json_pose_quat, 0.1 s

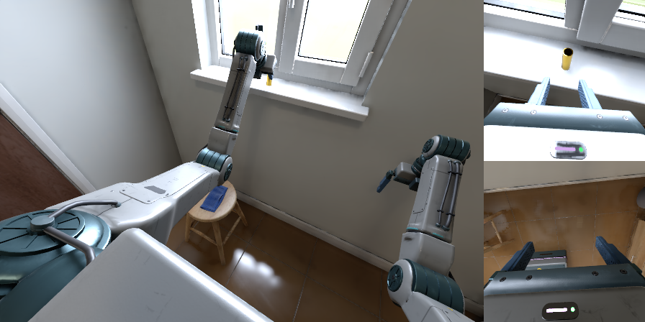R 725 -239 784, 0 0 -100, 0 -100 0, 110. L 819 343 1050, 75 10 -65, 13 -99 0, 50. Camera 126 41 1329, 62 35 -70, 50 -87 0
{"right": {"position": [0.725, -0.239, 0.784], "rotation": [0.001, 1.000, 0.000, 0.000], "gripper": 0.110}, "left": {"position": [0.819, 0.343, 1.050], "rotation": [0.027, -0.906, -0.061, -0.418], "gripper": 0.050}}

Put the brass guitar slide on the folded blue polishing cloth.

{"left": {"position": [0.849, 0.343, 1.068], "rotation": [0.029, -0.905, -0.060, -0.420]}}
